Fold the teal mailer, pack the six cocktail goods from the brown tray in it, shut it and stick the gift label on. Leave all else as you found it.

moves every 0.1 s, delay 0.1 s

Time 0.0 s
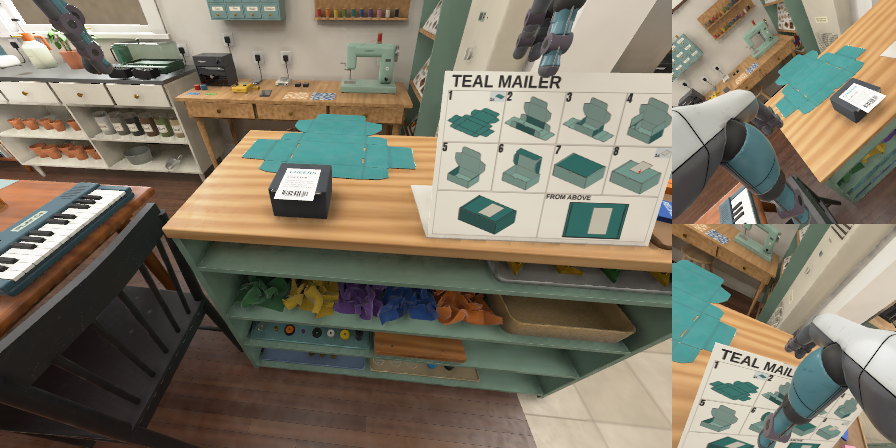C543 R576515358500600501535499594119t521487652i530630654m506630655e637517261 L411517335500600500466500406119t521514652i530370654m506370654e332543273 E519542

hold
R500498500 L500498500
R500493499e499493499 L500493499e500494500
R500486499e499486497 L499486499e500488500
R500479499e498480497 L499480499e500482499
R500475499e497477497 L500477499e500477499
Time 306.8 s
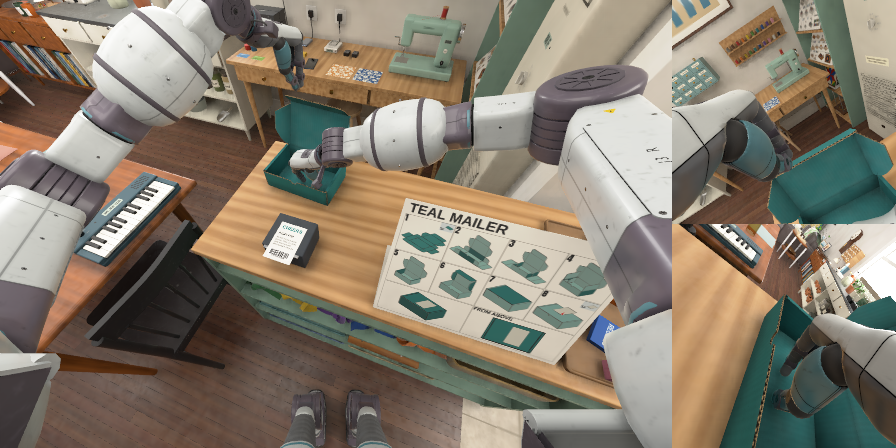C556 R478655399505598521417492556012t521536653i523581655m508555593e594556335 L477586422514598512453517413000t520449653i527436655m509446587e382580319 E500556

R502510500 L487505502499502499500t504475490i503526489m500500497
R501499500 L474507501499503498500t504474489i504526488m500499497e483499487
R500481500 L466507500499504498500t504483494i503517493
R500461499e509475498 L466504497499504498500t502500500i500499500m500500502
R499449496t497503499e508465499 L467506495499504498500t505478492i504522491
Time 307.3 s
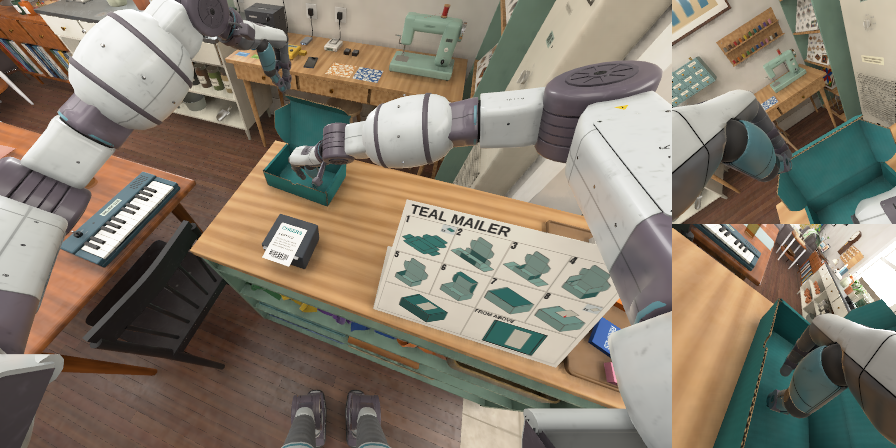C556 R478649398504598522417491556018t527529655i523581655m508555593e596555332 L467587421516598510449517415000t519449653i525436655m509445582e376579313 E500556

R498450492t495506499e506465499 L468508495498504498500t506470487i506530486m500500501
R498455488t495506499e507468498 L468511496498504498500t506469486i506531485m500499498
R500457486499501500500e510471496 L467510498498504498500t504488496i502513495
R512469483496507500500e516480492 L467510498498504498500t505482493i503518492m500500499
R525482482493512501500e523489489 L468509497498504498500t506474489i505527488
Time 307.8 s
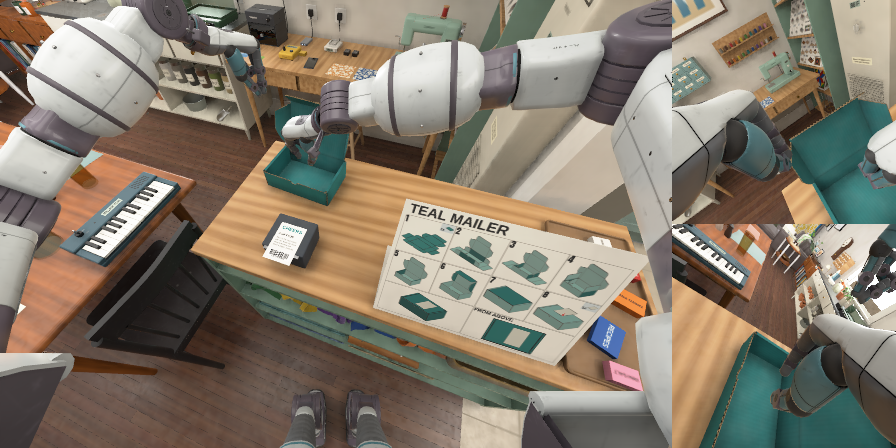C556 R478623393503597522418489557012t522535654i523581655m508555593e601537332 L450590420520598507444517419000t519448653i525436655m509445583e367579305 E500556

R533488483492515501500e526493487 L469508496498504498500t506469486i506532485m500500499
R534488484492516501500e526494487 L469508497498504499500t507468485i507533483m500500498
R534487485492516501500e525492485 L469507497499504499500t505491497i502510496
R535490485492516501500e526493484 L469509497498504499500t504495499i500504499m500501503
R537491486495514501500e529494481 L480506499t507471487i505529486m500500503
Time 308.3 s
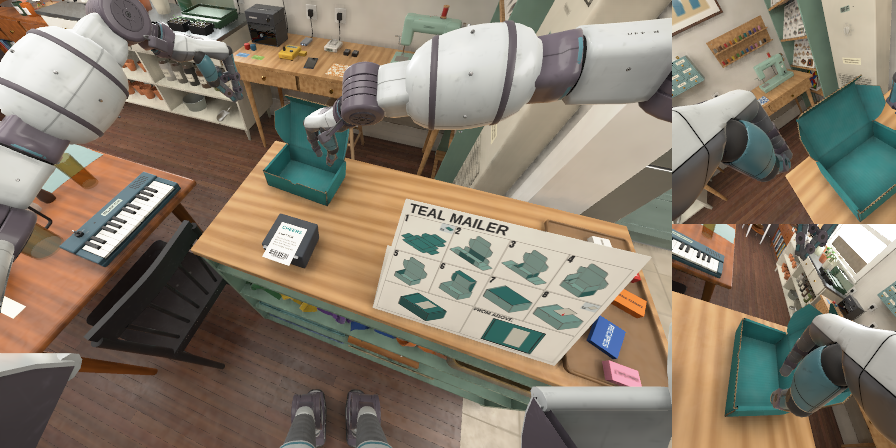C556 R495615384504600508438496578012t522535654i523581655m508555593e614533325 L433593418524597503438517423000t518448653i526436655m509445581e361579299 E500556

R540492487497513501500e531497478 Lt507466484i506534482m500499500
R544492489498512501500e533498475 L501502500500500500500t507471487i506529486m500499497
R545493489498512502500e533498473 L502501500t508470487i505531485
R544495488498512502500e532500472 Lt509469486i506531484m500500498
R543493489498512501500e531499471 Lt508471488i505529486m500500498
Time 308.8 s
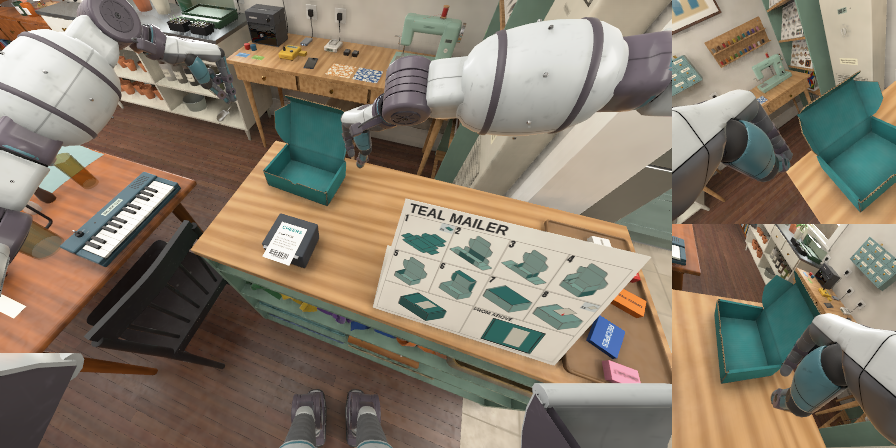C556 R517610377501600504458497591012t522535654i523581655m508555593e631531312 L429594418524597502437517424000t517447652i526437655m509444581e360579298 E500556

R543492490498511501500e530499469 Lt506490497i502511496m500500501
R540493491498511501500e527500471 Lt506486495i502514494m500501502
R525496494499507501500e516499481 Lt506489497i501511496m500501504
R509500498e505499494 Lt507475490i504525489
Lt508471487i506529486m500499500
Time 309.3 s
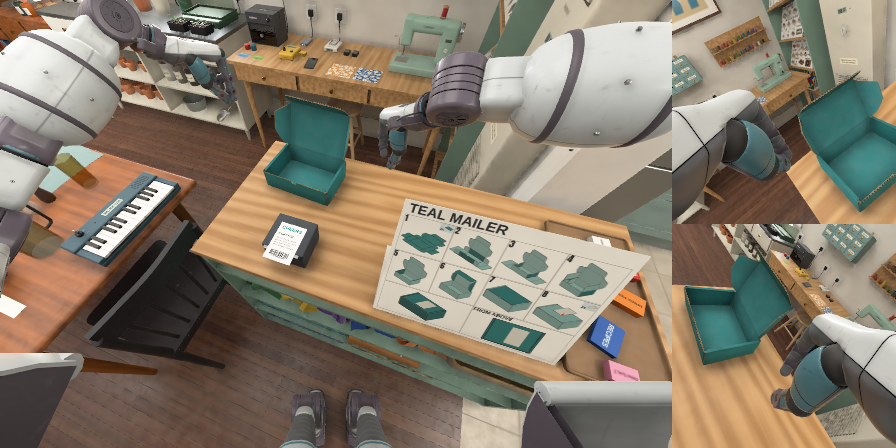C556 R535606372499600502474498596012t522535654i523581655m508555593e645531297 L429594418524597502437517424000t517448653i525436655m509445583e360580299 E500556

Lt506485495i503516494m500500499
Lt506490497i502510496m500500501
Lt507486495i503515494
R502500498 L501500498t506484494i502517493
R502499497 L501500497t508472488i504529486m500500499
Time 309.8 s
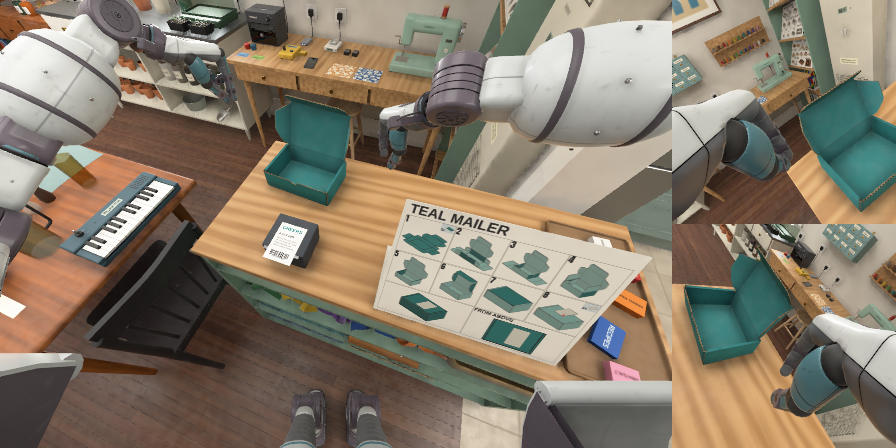C556 R535606372499600502473498596012t522535654i523581655m508555593e646530297 L429594418524597502437517424000t517447652i527437655m509445584e360579298 E500556

R501498497 L500499497t508470486i504531484m500500497
R500499498 Lt508471487i505530485
R500500499 L500500500t509472488i505528486m500499497
Lt509472487i505529485
Lt509472488i505529486
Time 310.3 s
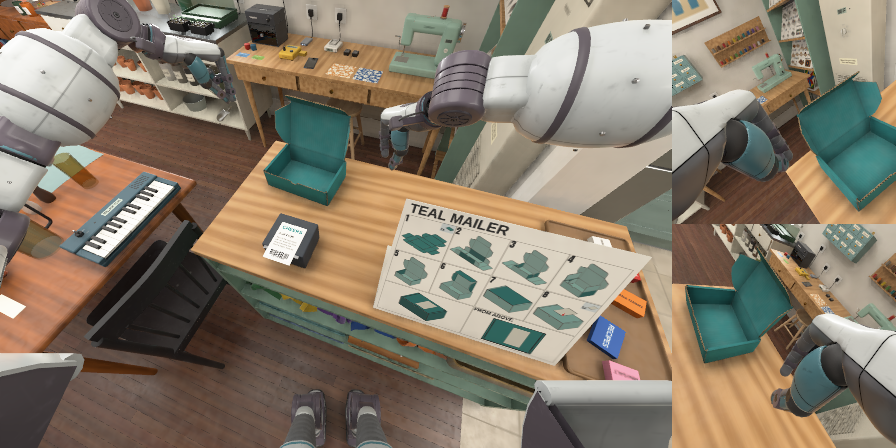C556 R535606371499600502473498596012t522535654i523581655m508555593e647530296 L430593417524597502437517424000t515446652i526438654m509445581e360579298 E500556

hold
hold
Lt507498500i500503499m500501501
Lt506503502i499497501m500501505
Lt506502501m500501508
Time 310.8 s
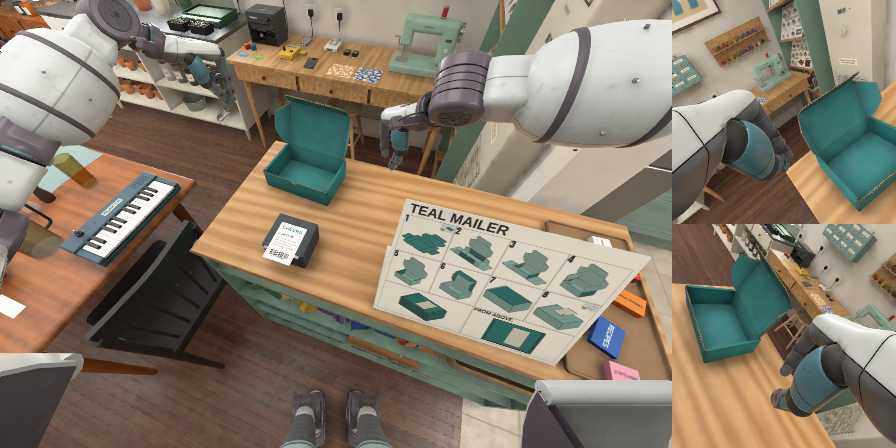C556 R535606371499600502473498596012t522535654i523581655m508555593e646530296 L430593417524597502437517424000t516448652i526437655m509445581e360579298 E500556

Lt506493498i501507498
Lt505487496i502512496
Lt505480493i503519492m500500499
Lt505488496i502511496m500500498
Lt505488496i502511496
Lt508470487i506529486m500500497
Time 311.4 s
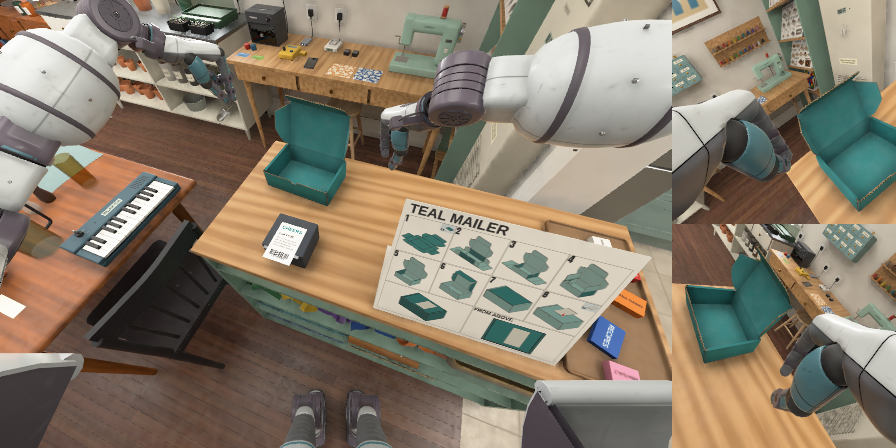C556 R535606371499600502473498596012t522535654i523581655m508555593e646530296 L430593417524597502437517424000t517449653i525437655m509445587e360579298 E500556

Lt508468486i506531485m500500496
Lt508469486
Lt508473488i505527487m500500497
Lt507481493i503520492m500499498
Lm500499500
Lt506486495i501514494m500500501
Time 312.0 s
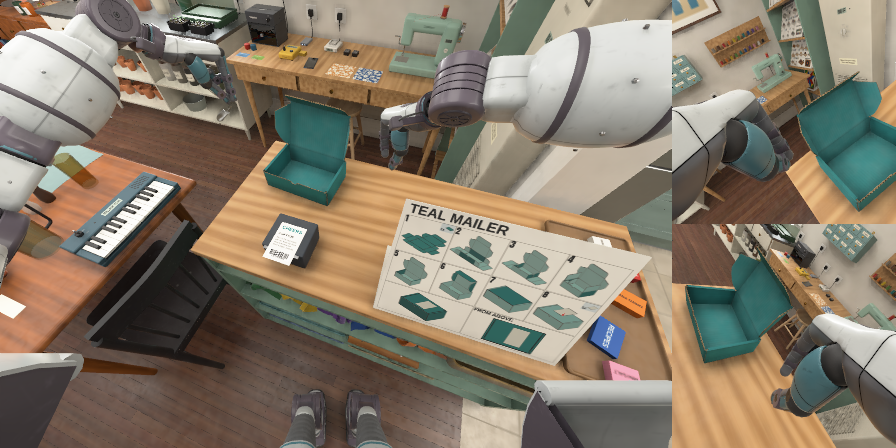C556 R535606371499600502473498596012t522535654i523581655m508555593e646530296 L430593417524597502437517424000t518447652i529438655m509445581e360579298 E500556

Lt503502501i495497501m500501505
Lt503501501m500501507
Lt506476490i503524489m500500504
Lt504494498i500505498
Rt499495500i500507501m500500504 Lt504497500i500501500m500500501
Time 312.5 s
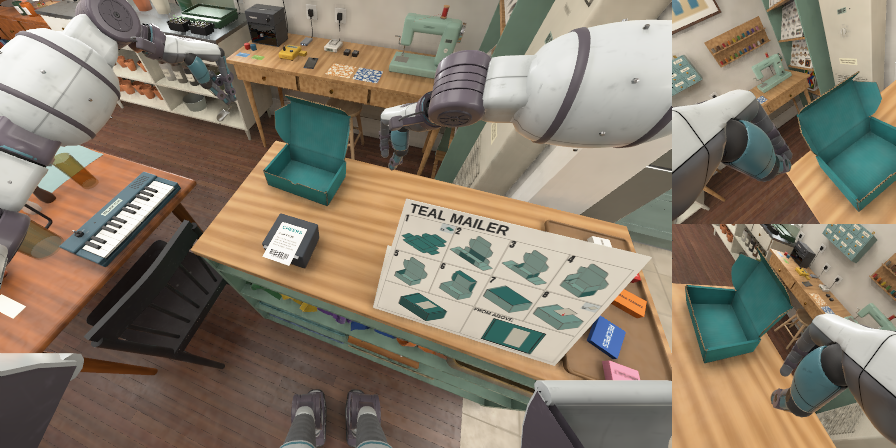C556 R535606371499600502473498596012t522535654i523581655m508555593e646530296 L430593417524597502437517424000t517449653i525437655m509446587e360579298 E500556

Rt499480502i501523503m499503523 Lt508471488i505527487m500500499
Rt499466501i500537501m498528550 Lt508466484i506533483m500500496
Rt501462499i504535498m498566554 Lt506479492i504521491m500500496
Rt501470497i503526496m499563536 Lt508478491i504523490m500500496
Rt500482497i506513497m500543511 Lt508476490i504525489
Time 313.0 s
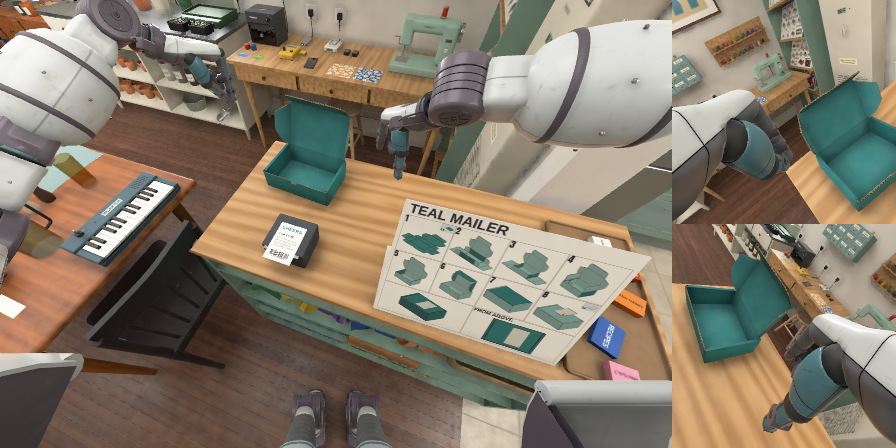C556 R535606371499600501473498596089t521499655i525618656m506596651e646530296 L430593417524597502437517424000t516447652i525437655m509445584e360579298 E500556

Rt500492498m500521501 Lt508476490i505525489
Ri503503499m500511499 Lt507489497i502511496
Lt505502501i499498501m500500503
Lt506501500i500499500m500500506
Rm500501500 Lt507479492i504520491
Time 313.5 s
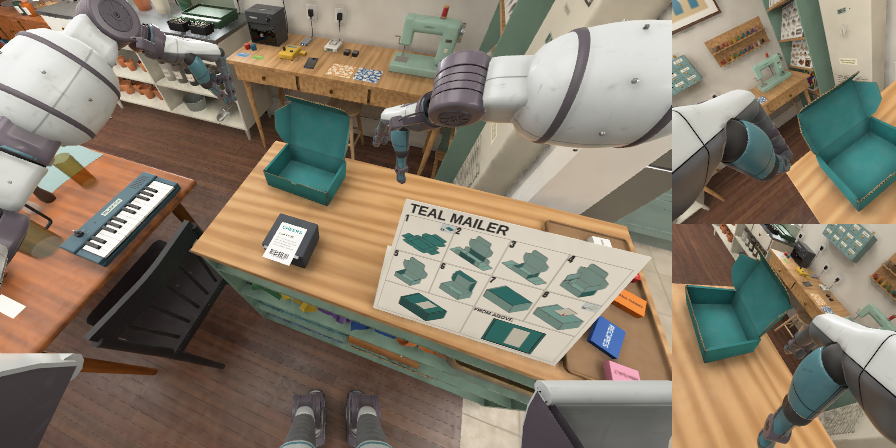C556 R535606371499600502473498596119t522486652i530626655m506630654e646530296 L430593417524597502437517424000t517449653i525436655m509446584e360579298 E500556

Lt508466484i506534483m500500499 E497500
Lt508465484i507533483m500500496 E479500
E448500
Lm500500496 E415500
Lm500500496 E393500
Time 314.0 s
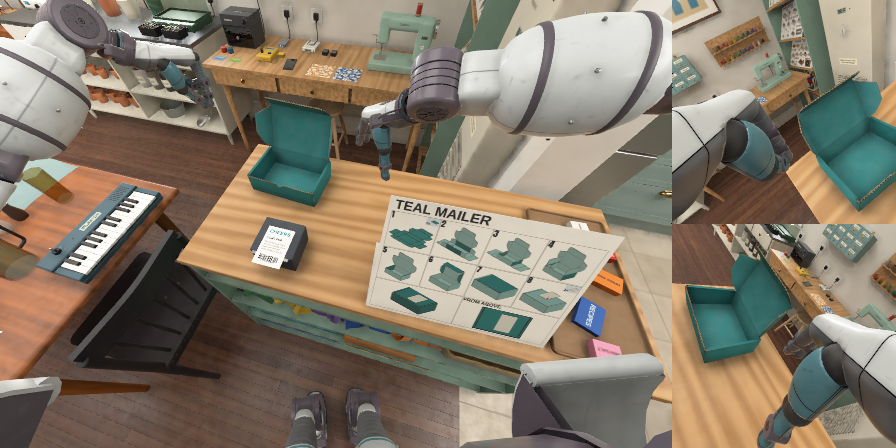C556 R519606374499600501462498593119t522486652i530625655m506630654e638530313 L408593408524597505447517417000t516447652i526438654m509445584e353579281 E493556

E390500
Lm500499497 E407500
E440500
hold
hold
